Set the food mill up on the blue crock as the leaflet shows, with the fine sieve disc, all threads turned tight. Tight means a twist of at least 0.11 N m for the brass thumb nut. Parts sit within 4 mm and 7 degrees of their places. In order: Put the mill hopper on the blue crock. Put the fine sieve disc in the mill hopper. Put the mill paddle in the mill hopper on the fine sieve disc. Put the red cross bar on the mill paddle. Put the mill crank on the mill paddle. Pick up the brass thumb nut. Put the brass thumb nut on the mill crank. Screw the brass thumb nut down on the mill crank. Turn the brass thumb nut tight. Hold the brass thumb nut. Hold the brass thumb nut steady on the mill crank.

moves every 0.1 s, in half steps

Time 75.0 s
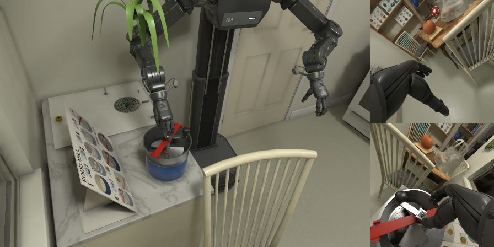C541 R492670437509600502532499405041t512513604i520566606m505566605r492534555l482533548e455623528 L640662471500600500467500594081t513510603i518411604m503411605r489410602l476412586e674616557

Rl500500501 B502499490
Rl500500501 B505497473
B509494455
B512493443
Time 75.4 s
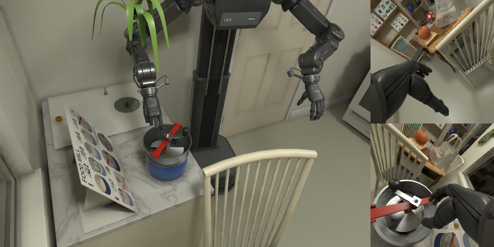C541 R478670441509600501523499403041t512513604i520566606m505566605r492534555l482533549e451623533 L629662462500600500475500597081t513510603i518411604m503411605r489410602l476412586e672616547

B513492438
R497500499 B512493440
B510494449
B507496465
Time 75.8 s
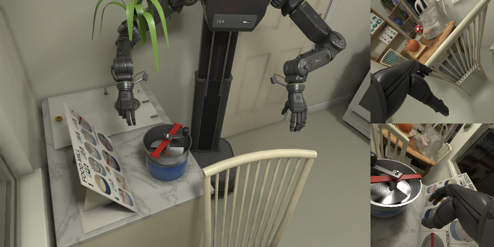C541 R454670449509600500507499400041t512513604i520566606m505566605r492534555l482533550e443623546 L606662446500600500491500600081t513510603i518411604m503411605r489410602l476412586e663616523

B503498484
hold
hold
hold
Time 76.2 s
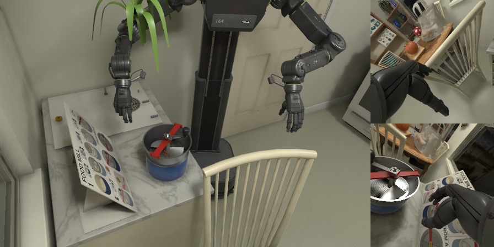C541 R453670451509600499505499400041t512513604i520566606m505566605r492534555l482533550e442623549 L605662445500600500493500600081t513510603i518411604m503411605r489410602l476412586e661616519

hold
hold
hold
hold
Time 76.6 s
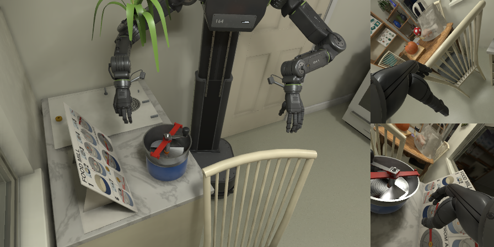C541 R453670451509600500505499400041t512513604i520566606m505566605r492534555l482533550e442623548 L605662445500600500493500600081t513510603i518411604m503411605r489410602l476412586e661616519

hold
hold
R501504502 L501504502
R501514502e501516497 L501516502e499516498
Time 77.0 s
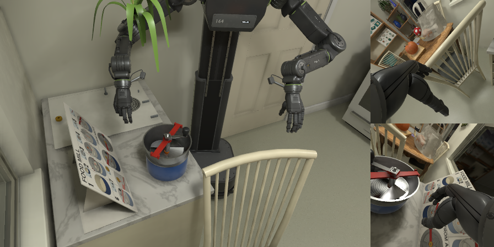C541 R453670451509600500506499400041t512513604i520566606m505566605r492534555l482533550e442623548 L605663445500600500493500600081t513510603i518411604m503411605r489410602l476412586e661616519

R501528502e501532497 L501528502e499530498
R502542504e499546498 L501542502e499546498
R501552502e501554497 L501552502e497554499
R501564502e504558498 L501564502e496560502
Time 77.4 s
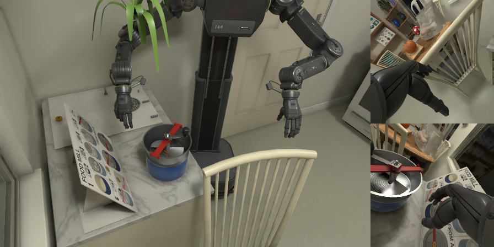C541 R453678451509600500506499400041t512513604i520566606m505566605r492534555l482533550e442629548 L605670445500600500493500600081t513510603i518411604m503411605r489410602l476412586e660623519

R501560502e504558498 L502562504e498556501
R502556504e502556499 L502556504e498554501
R502550504e501554497 L502550504e499552498
R502550504e501554497 L501552502e499554498
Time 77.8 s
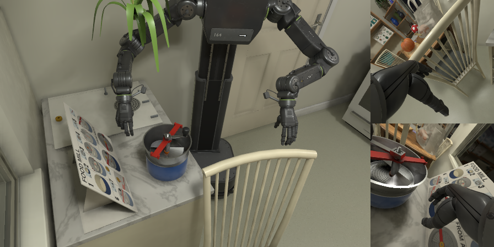C541 R453688451509600500506499400041t512513604i520566606m505566605r492534555l482533550e442639549 L605681445500600500493500600081t513510603i518411604m503411605r489410602l476412586e660632519

R501552502e501554497 L501552502e499554498
R501552502e501554497 L501554502e499554498
R501554502e501554497 L501554502e499554498
R501552502e501554497 L501554502e499554498
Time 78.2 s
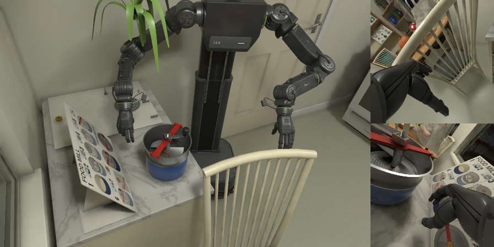C541 R453698451509600500506499400041t512513604i520566606m505566605r492534555l482533550e443648548 L605690445500600500493500600081t513510603i518411604m503411605r489410602l476412586e660641519

R501552502e501554497 L501552502e499554498
R501550502e501554497 L501550502e499554498
R502550504e501554497 L502552504e500554500
R502550504e502554499 L502552504e500554500
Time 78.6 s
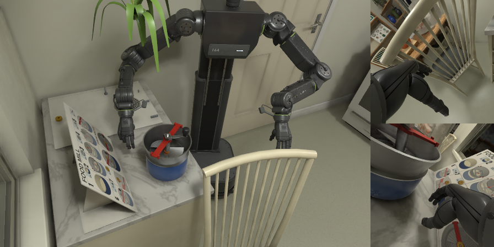C541 R453707451509600500506499400041t512513604i520566606m505566605r492534555l482533550e442657548 L605699445500600500493500600081t513510603i518411604m503411605r489410602l476412586e660651519

R501550502e501552497 L502550504e500552500
R501548502e501550497 L501548502e499552498
R501546502e499550498 L501546502e499550498
R501542502e497548499 L501542502e501548497
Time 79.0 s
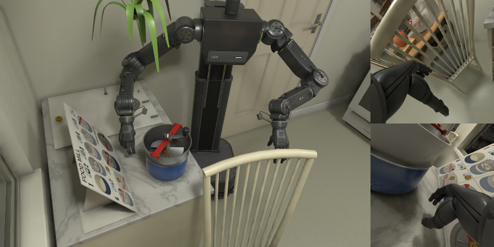C541 R453716451509600500506499400041t512513604i520566606m505566605r492534555l482533550e442666548 L605708445500600500493500600081t513510603i518411604m503411605r489410602l476412586e660660519

R501532502e497542499 L501532502e501542497
R501518502e497528499 L501520502e501528497
hold
hold
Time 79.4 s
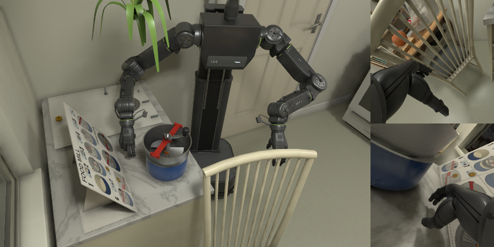C541 R453719451509600500506499400041t512513604i520566606m505566605r492534555l482533550e442672548 L605711445500600500493500600081t513510603i518411604m503411605r489410602l476412586e661665519

hold
R497494504500502500500
R476468515500510500500t500499500i500502500m501502500
R451436526501520502500
R431412537501528502500
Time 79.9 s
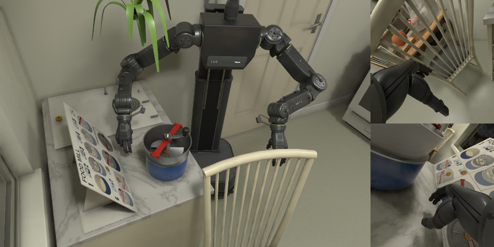C541 R448713453509600499498499400043t512512604i520567606m506567605r492534555l482533550e440669551 L605711445500600500493500600081t513510603i518411604m503411605r489410602l476412586e661665519

R424404541501532502500
R424402541502532504500
R424402541504532503500
R424402541504532503500
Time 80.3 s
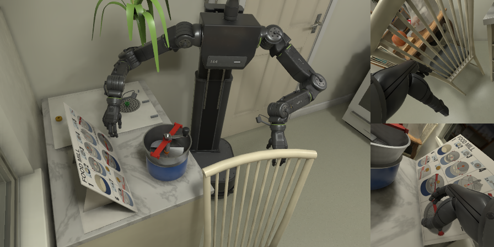C541 R434696460507600498480500402044t512512604i520568606m506568605r492534555l482533550e437664557 L605711445500600500493500600081t513510603i518411604m503411605r489410602l476412586e661665519

R422402542504534503500e480458522
R422404542502534504500e474438523
R421408542502532504500e471426527
R413426544502532504500e477430528
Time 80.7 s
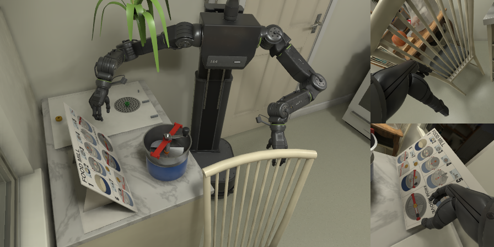C541 R421680467506600498461500408044t512512604i520568606m506568605r492534555l482533550e433655562 L605711445500600500493500600081t513510603i518411604m503411605r489410602l476412586e661665519

R406450548504534503500e488458524
R400486551504534503500e499486523
R397520553504536503500e505506522
R395546554502536504500
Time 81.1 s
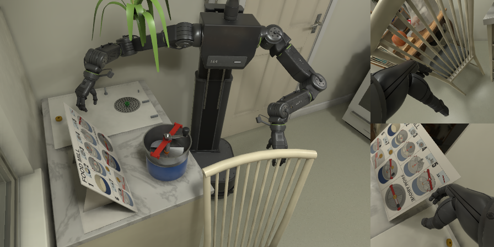C541 R404679476505600498443501418044t512512604i520568606m506568605r492534555l482533550e432651567 L605711445500600500493500600081t513510603i518411604m503411605r489410602l476412586e661665519

R398558555502536504500
R398562555502534504500
R400562554502534504500
R400564554502534504500
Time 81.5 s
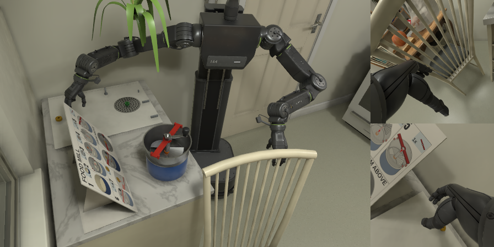C541 R386689484503600498428501431044t512512604i520568606m506568605r492534555l482533550e434654569 L605711445500600500493500600081t513510603i518411604m503411605r489410602l476412586e661665519

R400564554502536504500
R400564554502536504500
R399562552503536505500
R401562553503534505500
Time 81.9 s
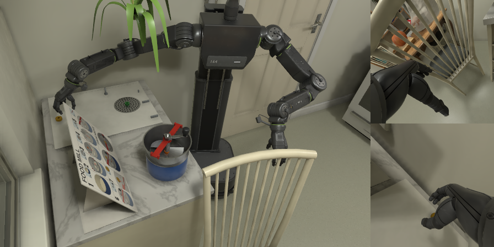C541 R369700493502600499415501447044t512512604i520568606m506568605r492534555l482533550e434655566 L605711445500600500493500600081t513510603i518411604m503411605r489410602l476412586e661665519

R403560552503532505500
R412554547500526504500
R426546540500520504500
R452528528
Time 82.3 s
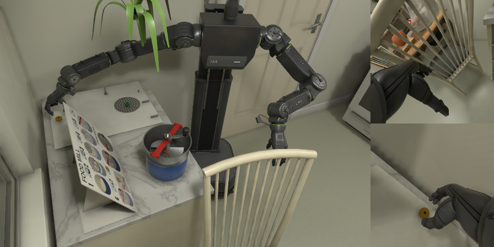C541 R354710501501600499408501460044t512512604i520568606m506568605r492534555l482533550e433655559 L605711445500600500493500600081t513510603i518411604m503411605r489410602l476412586e661665519

R476512515501506502500
hold
R500498504501502502500
R502498504
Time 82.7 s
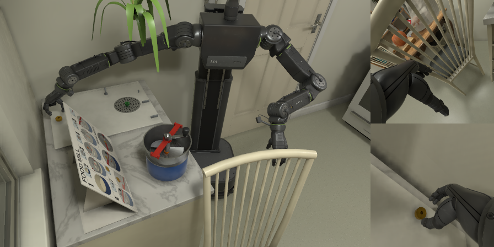C541 R352711502500600500408500461044t512512604i520568606m506568605r492534555l482533550e432655556 L605711445500600500493500600081t513510603i518411604m503411605r489410602l476412586e661665519

hold
hold
R503520501
R503542501t501503500i500497500m500497500
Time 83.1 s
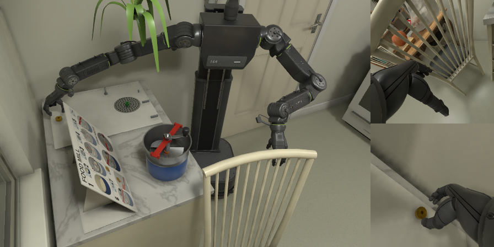C541 R352712502500600500408500462043t512512604i520568606m506568605r492534555l482533550e432655556 L605711445500600500493500600081t513510603i518411604m503411605r489410602l476412586e661665519

R503554501t501505500i500495500m500495500
R502548499500498500500i500495500
R502530499t500504500i500494500m500495500
R503514501498500501500t500504500i500494500m500495500
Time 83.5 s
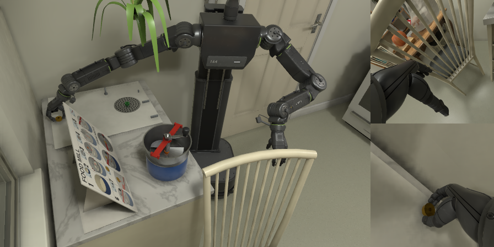C541 R352720501500600500408500461032t513517604i520561606m506562605r492534555l482533550e434658552 L605711445500600500493500600081t513510603i518411604m503411605r489410602l476412586e661665519

Rt500504500i500494500m500495500
Rt500504500i500494500m500495500
Rt500499500i500494500m500495500
Rt500503499i499497499m500498499
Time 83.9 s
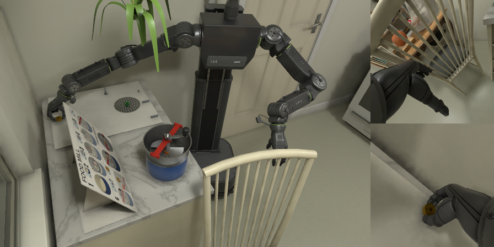C541 R352721501500600500408500461027t513517605i521556606m506557606r492534555l482533550e434658552 L605711445500600500493500600081t513510603i518411604m503411605r489410602l476412586e661665519

Rt501513497i499494498m499495498r500500499l501500499
Rt502522494i498492497m499493497r500500497l501500498
R502492504t502524493i499490497m499491497e498492496 L501492502e499494498
R502482504t501520495l501500498e498480496 L501482502e499484498
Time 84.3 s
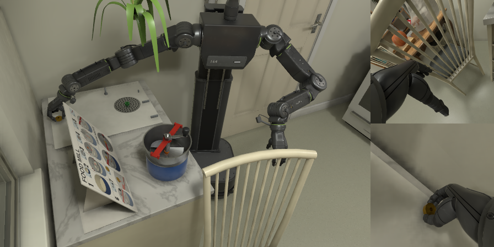C541 R352720501500600500408500461024t513520604i520556605m505557605r492534553l482533548e434658552 L605711445500600500493500600081t513510603i518411604m503411605r489410602l476412586e661665519

R501466502t501515497i499492498m500492498r500500498l500500498e500468496 L501470502e499470498
R501454502t501515496m500492497r500500498e501456497 L502458504e500458500
R503440501r500500498l500500498e498448501 L502446504e500450500
R504432503t502518495i498491497r500500498e498442505 L504434503e501444497
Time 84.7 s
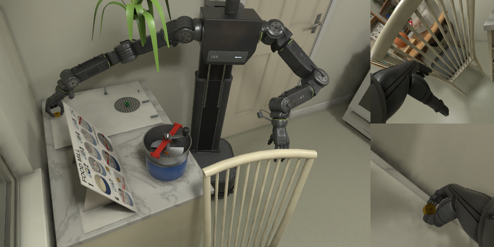C541 R352713501500600499408500462024t512520604i520556605m505557605r492534551l482533546e434652552 L605703445500600500493500600081t513510603i518411604m503411605r489410602l476412586e661659519

R504430503t502520494i498490497m500490496r500500498l500501498e498442505 L503434501e501442497
R502438504t502521494i499489497r500500498e498442501 L503438501e499444498
R502442504t502522493i499489497e499444498 L501444502e499446498
R502444504r499501499l500501499e500446496 L501446502e499446498
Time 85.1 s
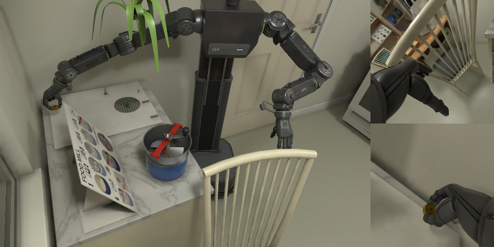C541 R352702501500600500408500461023t512520604i520555605m505557605r492534549l482534544e433642552 L605693445500600500493500600081t513510603i518411604m503411605r489410602l476412586e661649519

R504440503e499444498 L501442502e499444498
R504440503e501444497 L501442502e499444498
R503440501t503522493m500489496r500501499e500442496 L502442504e499444498
R501442502e500444496 L502444504e499444498
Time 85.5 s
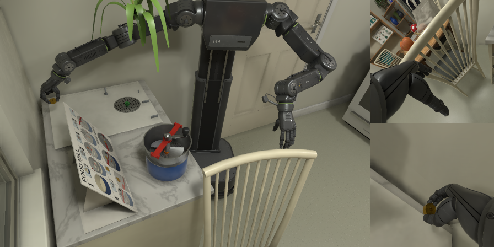C541 R352692501500600500408500461023t512520604i520555605m506557605r491535548l482535543e434632553 L605683445500600500493500600081t513510603i518411604m503411605r489410602l476412586e661639519

R501444502e500446496 L504446503e499446498
R502442504e499446498 L503444501e499446498
R504442503e500446500 L503444501e499446498
R504442503e499446498 L501444502e499446498
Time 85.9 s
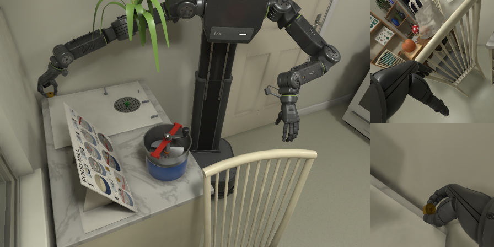C541 R352683501500600500408500461023t513520604i520555605m506557605r492535548l482535543e434622552 L605674445500600500493500600081t513510603i518411604m503411605r489410602l476412586e661630519

R504444503e501446497 L502446504e499448498
R502444504e500446496 L502446504e499448498
R502448504e502448495 L502450504e497448499
R504456503e503452489 L503460501e497452499
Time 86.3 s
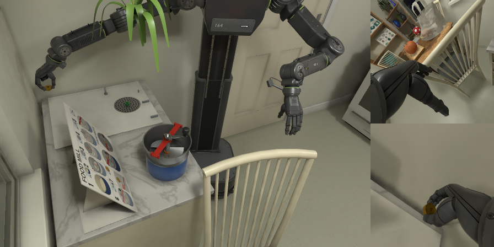C541 R352674501500600500408500461023t513520604i520555605m506557605r492535548l482535543e434613552 L605665445500600500493500600081t513510603i518411604m503411605r489410602l476412586e661620519

R504470503e502466490 L503472501e497466499
hold
hold
hold
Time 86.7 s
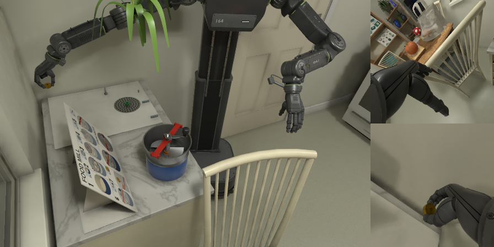C541 R352672501500600500408500461023t513520604i520555605m506557605r492535548l482535543e434609551 L605662445500600500493500600081t513510603i518411604m503411605r489410602l476412586e660616519

R527494490500484500500
R550492480500470500500 L502498504
R571494471500458500500
R576494468500454500500
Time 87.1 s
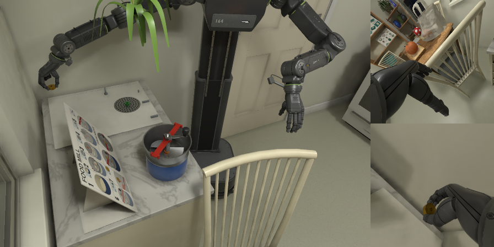C541 R360671497500600500416500446023t513520604i520555605m506557605r492535548l482535543e434610557 L605662445500600500493500600081t513510603i518411604m503411605r489410602l476412586e661616519

R578494467500452500500
R577494466499452498500
R575494467499452498500
R575494467499452498500
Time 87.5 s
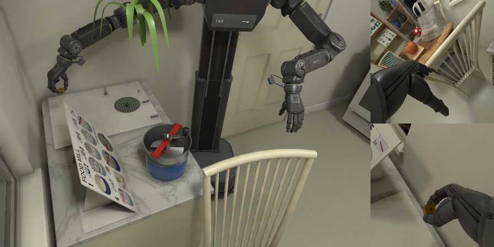C541 R372671491499600500434500425023t513520604i520555605m506557605r492535548l482535543e436612563 L605662445500600500493500600081t513510603i518411604m503411605r489410602l476412586e661616519

R575494467499452498500
R575496467499452498500
R575496467499452498500
R577494466500452500500
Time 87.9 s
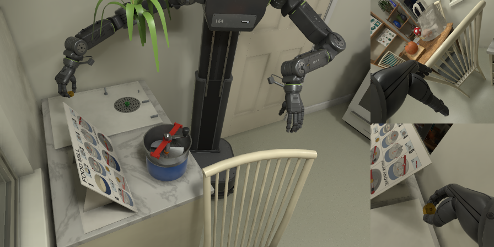C541 R385671485500600500457500410023t513520604i520555605m506557605r492535548l482535543e437613565 L605662445500600500493500600081t513510603i518411604m503411605r489410602l476412586e661616519

R577494466500452500500
R575494467499452498500
R575494467499452498500
R575494467499452498500
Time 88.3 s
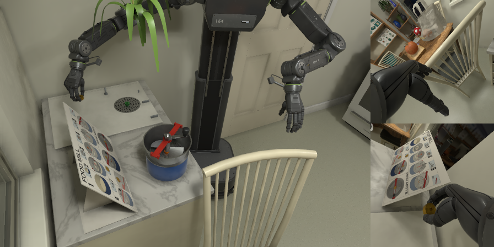C541 R397670478500600500484500401023t513520604i520555605m506557605r492535548l482535543e437613565 L605662445500600500493500600081t513510603i518411604m503411605r489410602l476412586e660616519

R575494467499452498500
R575494467499452498500
R575494467500452500500t504522493r500501499e495494473
R577494466500452500500
